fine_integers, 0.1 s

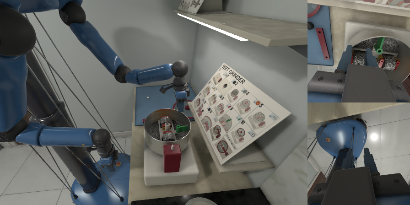R 205 -217 74, -1 0 -100, 0 -100 0, 26. L 584 -31 273, 8 -1 -100, -7 -100 1, 33. Base. Camera 409 -620 758, 4 80 -59, 100 -8 -4
20452,-21652,7434,31412,-18,-84,2560,58381,-3139,27281,31282,-1066,1252,3273,0,0,0

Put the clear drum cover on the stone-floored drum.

20431,-21626,7443,31404,-18,-80,2560,59635,1819,27141,31155,-1474,2343,5784,-6,-6,-2
